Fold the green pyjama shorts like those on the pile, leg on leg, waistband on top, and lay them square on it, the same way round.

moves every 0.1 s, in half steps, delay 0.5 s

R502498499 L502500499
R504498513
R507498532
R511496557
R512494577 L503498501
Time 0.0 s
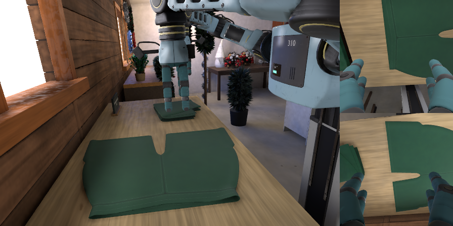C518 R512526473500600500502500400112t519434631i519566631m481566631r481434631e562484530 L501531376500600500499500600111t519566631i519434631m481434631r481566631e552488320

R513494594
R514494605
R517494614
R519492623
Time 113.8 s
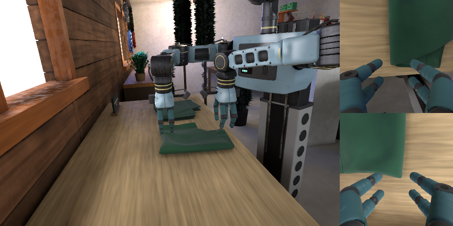C518 R492572434499599511507511401048t519468631i519531631m481532631r481468631e510513503 L546572437499599510494490599047t518532631i519468631m481468631r481531631e593507372

L501514502
R502504504
hold
hold
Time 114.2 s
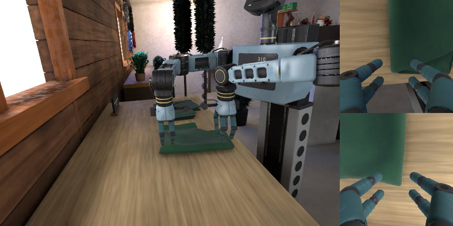C518 R492583434499599511507511401048t519468631i519531631m481532631r481468631e510524503 L546583437499599510494490599047t518532631i519468631m481468631r481531631e593517372

hold
R501506502 L498504501
R501510502503502501500 L497510499503500501500
R501520502 L495520498504502500500
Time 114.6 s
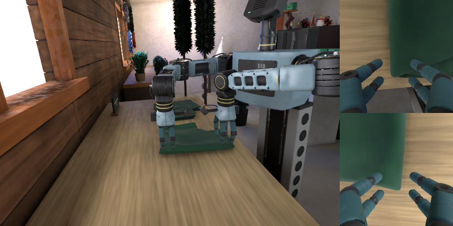C518 R492587434499599511507511401048t519468631i519531631m481532631r481468631e510529503 L546587437499599510494490599047t518532631i519468631m481468631r481531631e594522372

R501526502504502500500 L492528497
R503532501 L489534496504502500500
R503534501504502500500 L487534497
R503530501 L490530498503500501500
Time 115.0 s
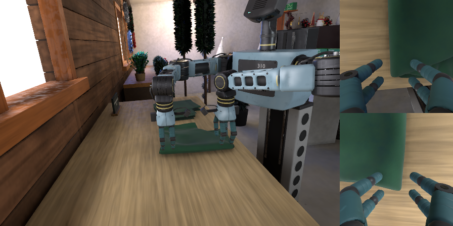C518 R492587434499599511507511401048t519468631i519531631m481532631r481468631e510529503 L546587437499599510494490599047t518532631i519468631m481468631r481531631e593522372

R501522502503502501500 L491522500503502501500
R501512502 L496512500
L498506501503500501500
hold
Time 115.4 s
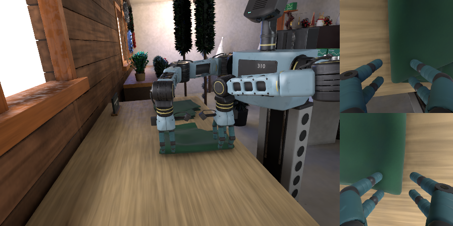C518 R492591434500599513506513401048t519468631i519531631m481532631r481468631e510531501 L545591436500599513494487599047t518532631i519468631m481468631r481531631e593524372

hold
hold
R501502502 L501502502
R501508502 L501506502
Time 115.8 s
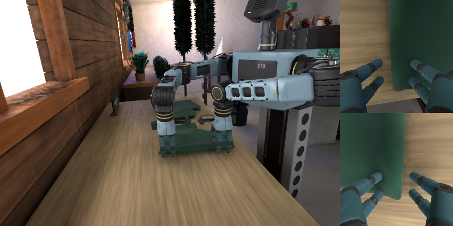C518 R492595434500599515505515401048t519468631i519531631m481532631r481468631e511533500 L543595436500599514495486599047t518532631i519468631m481468631r481531631e593527372

R501512502 L501510502
R502514504 L501512502
R502512504 L501512502
R502510504 L501510502
hold
